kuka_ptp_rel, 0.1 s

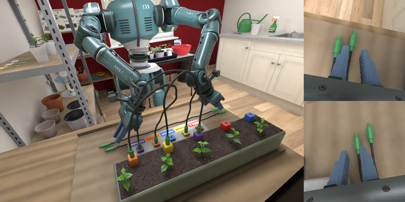R joints 82 3 -126 50 77 -83 -45, 574 -191 69, 11 -62 -78, -98 -18 1, 20. L joints 84 15 -125 62 79 -88 -31, 525 265 68, -7 63 -77, 99 11 0, 20. Torso joints 508. Base. Camera 984 -129 440, -84 17 -51, 24 97 -9

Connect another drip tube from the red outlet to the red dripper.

R: PTP_REL {A1 0.24, A2 0.14, A3 0.04, A4 0.32, A5 0.05, A6 -0.12, A7 0.04}
L: PTP_REL {A1 0.21, A2 0.09, A3 0.05, A4 0.25, A5 0.05, A6 -0.17, A7 0.03}
SET_torso({t1 -1.7})
